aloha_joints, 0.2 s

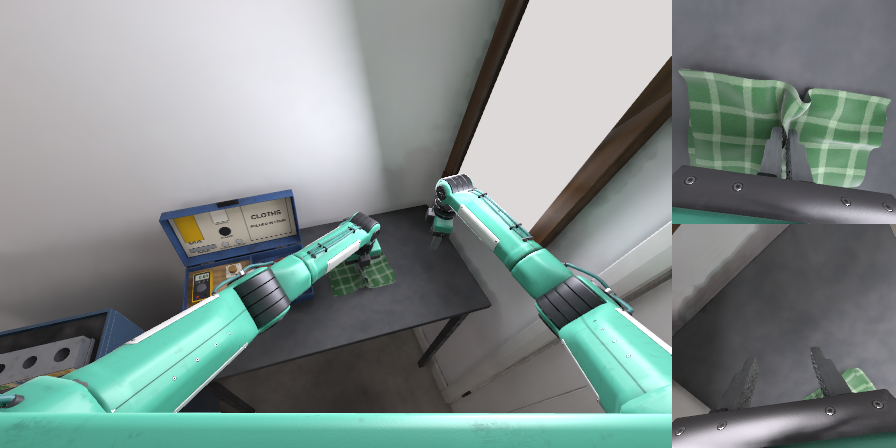R joints 45 27 -45 61 46 -86 123, 692 -311 107, 0 0 -100, -97 24 0, 60. L joints 47 -13 -57 32 34 -72 55, 638 -77 14, 1 -1 -100, 25 -97 1, 6. Torso joints 842. Base. Head 0 49. Camera 132 -2 829, 65 0 -76, 0 -100 0
[0.823, -0.225, -1.003, 0.552, 0.598, -1.260, 0.955, 0.05, 0.786, 0.470, -0.784, 1.066, 0.810, -1.505, 2.153, 0.54, 0.842, 0.000, 0.000, 0.000, 0.002, 0.860]

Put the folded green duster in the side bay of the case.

[0.820, -0.226, -1.002, 0.541, 0.599, -1.251, 0.951, 0.06, 0.787, 0.469, -0.784, 1.063, 0.810, -1.505, 2.152, 0.54, 0.841, 0.000, 0.000, 0.000, 0.004, 0.859]
